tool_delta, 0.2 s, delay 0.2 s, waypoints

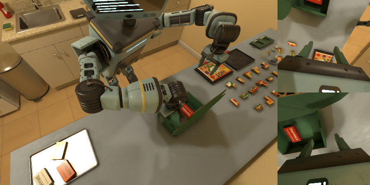R 138 600 269, 1 100 0, -83 1 -55, 70. L 371 512 516, 0 100 0, -56 -1 83, 70. Base. Camera 1584, -1 82 57, 100 2 0

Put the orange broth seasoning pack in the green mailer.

R495601497499499499500 L500500501500500499500 B500500500
